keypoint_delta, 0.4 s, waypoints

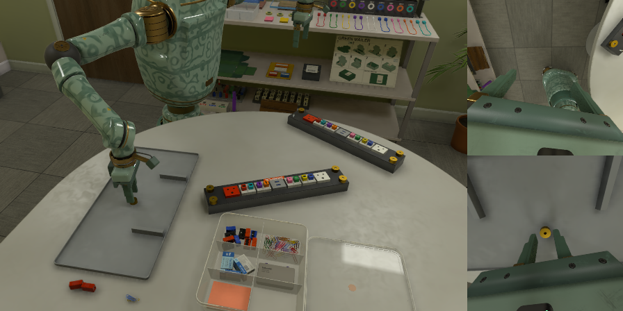R -289 724 765, 0 100 1, -1 1 -100, 32. L 288 530 1506, 0 100 0, -47 0 -89, 110. Base. Camera 763, 1 61 80, 100 -1 0

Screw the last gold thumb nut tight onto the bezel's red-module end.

R500519499 L500500500 B500500500
